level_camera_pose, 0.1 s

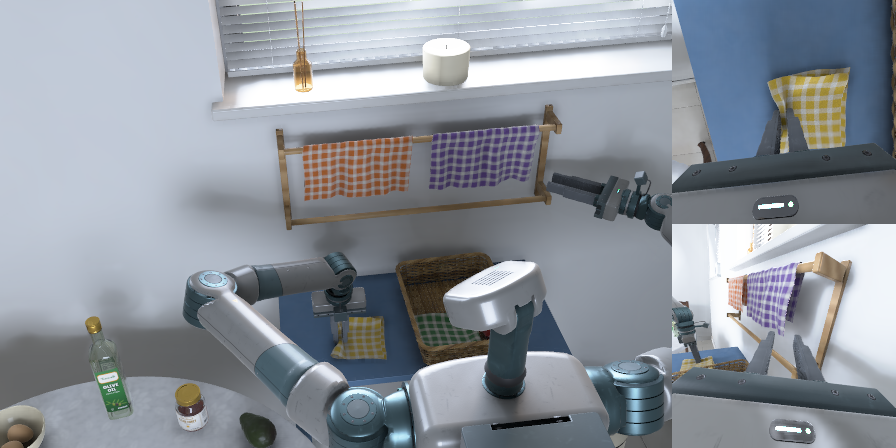R 499 1025 1571, -86 -4 50, 50 0 86, 35. L -53 1348 1381, -2 98 17, 100 0 10, 12. Base. Camera 1364, -3 58 81, 100 5 0
R625756643414496550550500586035 L487837595498598517600500510012 B500500500

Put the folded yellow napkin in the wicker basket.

L487835595499599517600499510006
